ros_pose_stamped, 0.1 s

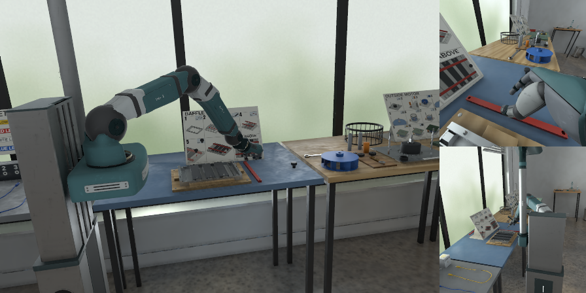R 606 513 70, -1 62 -78, 100 1 0, 18, tips 15 23 124, 16 69 125, 6 44 75. Base. Camera 243 -968 573, 14 95 -27, 99 -16 -6
pose: {position: {x: 0.6060, y: 0.5133, z: 0.0700}, orientation: {x: -0.663, y: -0.672, z: -0.230, w: 0.236}}
gripper: {position: 0.0182}
thumb: {thumb_x: 0.0154, thumb_y: 0.0234, thumb_z: 0.1243}
index: {index_x: 0.0157, index_y: 0.0695, index_z: 0.1250}
middle: {middle_x: 0.0064, middle_y: 0.0438, middle_z: 0.0746}
base: {forward: 0.0000, left: 0.0000, turn_left: 0.000}

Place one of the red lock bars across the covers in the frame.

pose: {position: {x: 0.6050, y: 0.5130, z: 0.0632}, orientation: {x: -0.663, y: -0.671, z: -0.231, w: 0.237}}
gripper: {position: 0.0190}
thumb: {thumb_x: 0.0154, thumb_y: 0.0232, thumb_z: 0.1245}
index: {index_x: 0.0156, index_y: 0.0700, index_z: 0.1251}
middle: {middle_x: 0.0066, middle_y: 0.0439, middle_z: 0.0745}
base: {forward: 0.0003, left: 0.0000, turn_left: 0.000}
